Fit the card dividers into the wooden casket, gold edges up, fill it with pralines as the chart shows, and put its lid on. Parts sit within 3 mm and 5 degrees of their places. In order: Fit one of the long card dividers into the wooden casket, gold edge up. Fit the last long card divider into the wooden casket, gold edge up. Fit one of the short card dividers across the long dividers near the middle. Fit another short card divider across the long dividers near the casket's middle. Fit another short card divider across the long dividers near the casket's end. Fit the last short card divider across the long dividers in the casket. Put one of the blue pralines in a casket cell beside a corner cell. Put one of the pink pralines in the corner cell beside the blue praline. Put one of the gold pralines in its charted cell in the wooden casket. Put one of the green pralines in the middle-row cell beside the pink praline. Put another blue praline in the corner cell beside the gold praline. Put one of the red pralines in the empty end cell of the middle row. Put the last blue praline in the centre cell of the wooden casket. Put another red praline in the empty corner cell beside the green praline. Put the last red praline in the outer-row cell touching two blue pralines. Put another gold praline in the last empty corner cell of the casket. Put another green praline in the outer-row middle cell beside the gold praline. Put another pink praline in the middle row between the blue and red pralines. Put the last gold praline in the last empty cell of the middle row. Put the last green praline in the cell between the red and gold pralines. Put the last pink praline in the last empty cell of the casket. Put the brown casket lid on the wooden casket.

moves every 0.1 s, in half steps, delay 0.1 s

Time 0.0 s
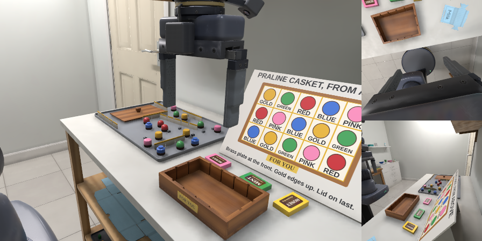C520 R506530339499600500568501427110e427452319

hold
B501503500
B502510500
B504520500
B507531500
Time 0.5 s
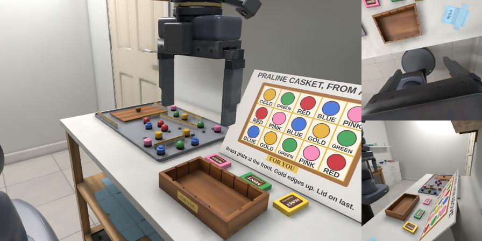C520 R505531341499600500568501427110e426452321

B510540500
B511548501
B512554501
B513559500
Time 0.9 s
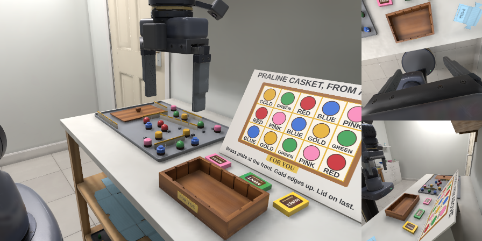C520 R495530358499600500568501427110e417452336

B515564500
B515565501
B515565501
B514564500
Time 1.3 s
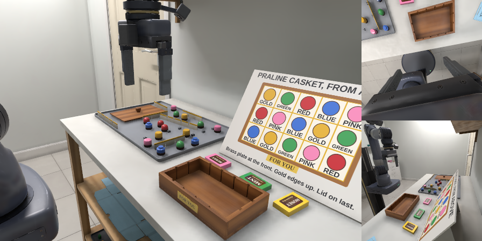C520 R481530382499600500568501427110e403452359

B514561500
B513556501
B511549501
B509541500
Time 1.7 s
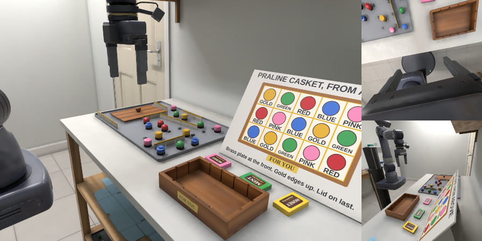C520 R467530406499600500568500427110e389452383

B507532500
R502500498 B505523500
B503512500
hold
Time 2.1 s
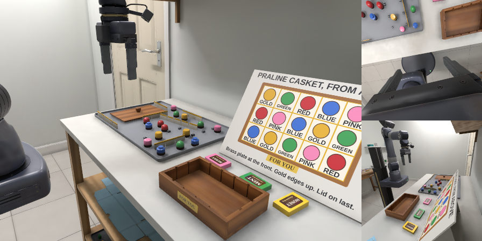C520 R460530417499600500568500427110e382452396

hold
hold
hold
R490512524502488500495
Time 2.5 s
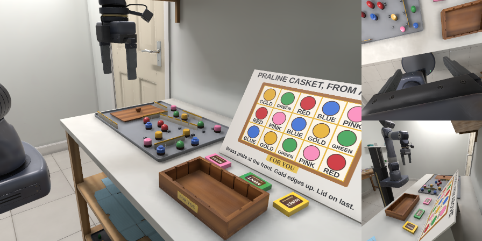C520 R460530417499600500568501427110e381452397

R479524551504476499487
R473532568504470499500
R470536575504466499493
R469540579504464499500
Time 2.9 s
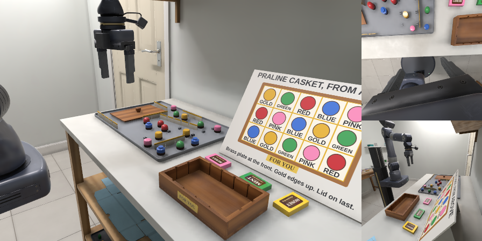C520 R456536428499600502580502440092e381452397

R469538579506464501493
R467538582506462501500
R467540582506462501493
R467540580506464499500
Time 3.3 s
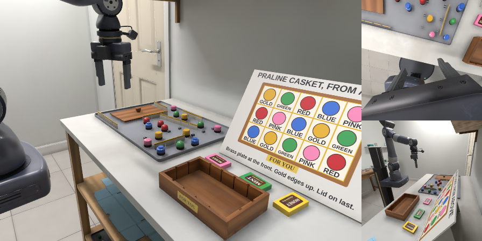C520 R449544446499600505594503465078e384452399

R469538579506464499492
R469538579506464501500
R467538582506464501493
R469538579506464501500
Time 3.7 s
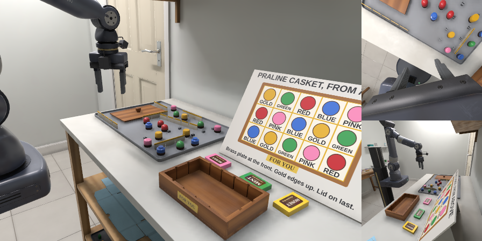C520 R442553463497600508600504491063e390453406

R467538580508462500493
R469538579508464498500
R469538579506464499492
R469538579506464501500
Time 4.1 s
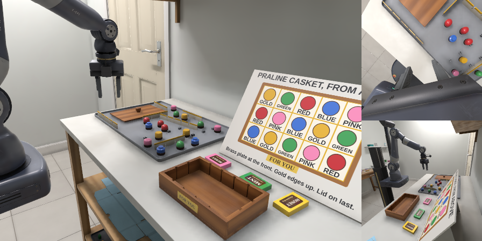C520 R434562480495599511598503519049e395455416

R467538580506462501493
R466538578506464499500
R468538577506464499493
R472532567506464501500
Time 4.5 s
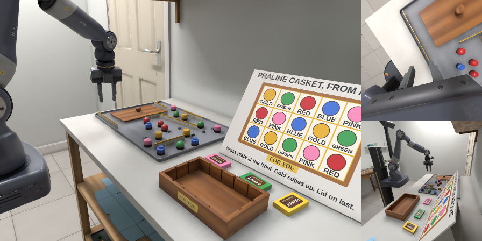C520 R427570498492599512589502546034e399460430

R476530554506468501500
R481536540504480499500
R487540529
R493526516
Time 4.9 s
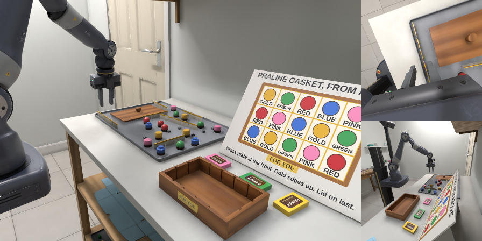C520 R422578509489599513578500562032e401466441

hold
hold
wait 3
R501498496
hold
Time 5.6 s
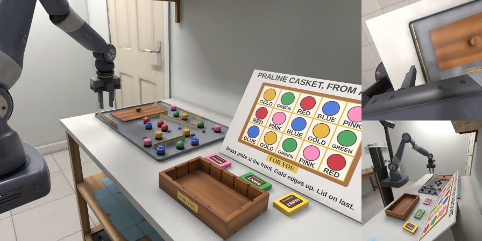C520 R422580510489599513578500562032e402468443

hold
hold
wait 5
R498520502500502500481
R495542507
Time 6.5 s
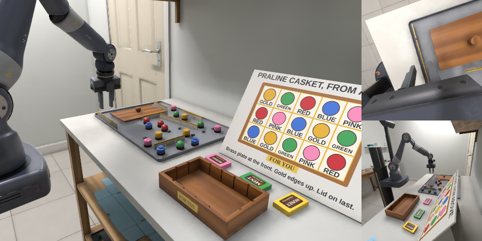C520 R422581510489599514579500562032e402468443

R493546507500502500500
R493540507502502500500
R495534505502502500500
R496530503
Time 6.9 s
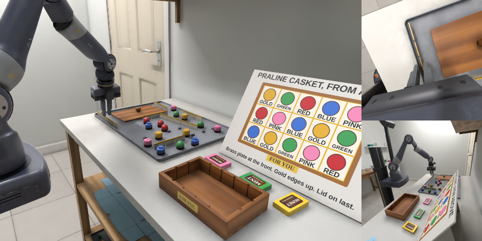C520 R420591512490598514580500560013e403472449

R498516500
hold
hold
R500498498500500500487
hold
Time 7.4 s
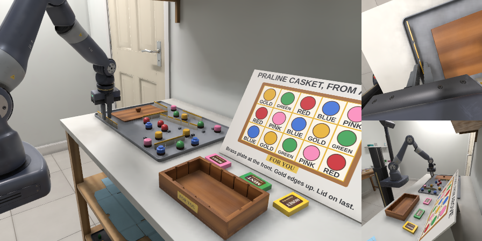C520 R420594513490598514580500560013e404474451

hold
hold
hold
hold
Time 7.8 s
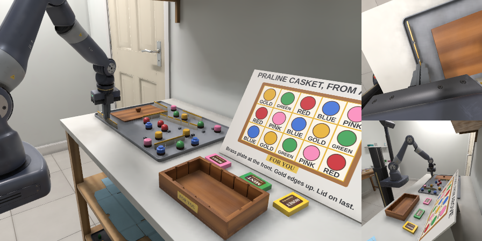C520 R420594513490599514580500560001e404474451

R503468495
R509440486
R531442459
R551462435
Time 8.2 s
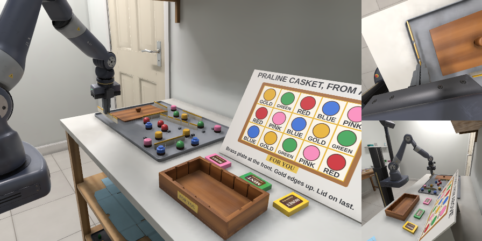C520 R422586511490598514580499560001e403471447

R562480423
R566490418
R565494416
R563496416
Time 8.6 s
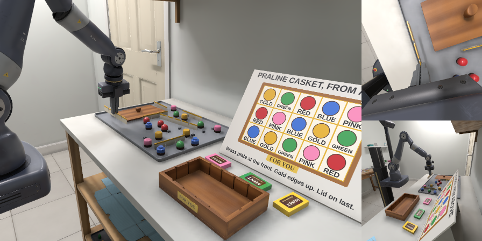C520 R435582494489598514580500560001e407466437

R565494416
R565496416
R566496418
R566494418
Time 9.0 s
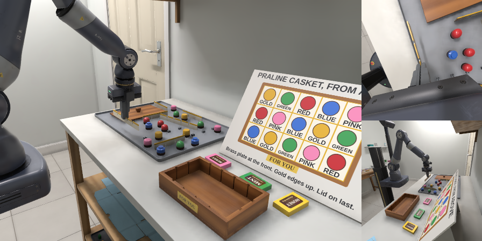C520 R449581476489598515580500560001e412463428

R566494418
R566496418498498498500
R566496418
R565496416
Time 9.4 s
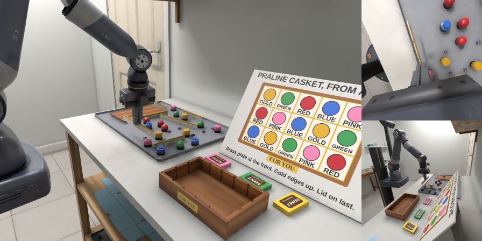C520 R464580459489598514579500561001e417463420

R565494416
R564494418
R566494418
R566496418
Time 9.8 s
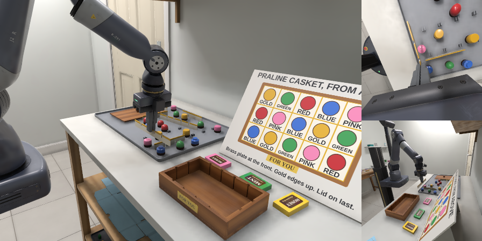C520 R478579441489598514579500561001e424465413

R564496418
R564496418
R564494418
R564494418
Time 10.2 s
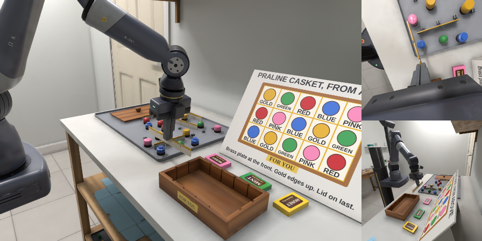C520 R492578423489598514579500561001e431468405

R563496416498498500500
R564496418
R564494418
R562494421
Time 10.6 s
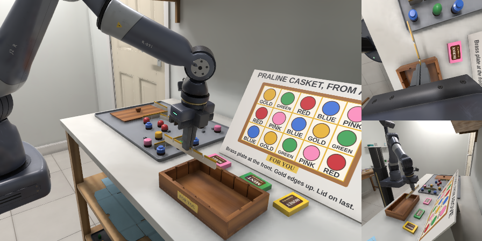C520 R507577405489598514579500562001e440474398

R564494418
R560498423
R544514443
R528528464
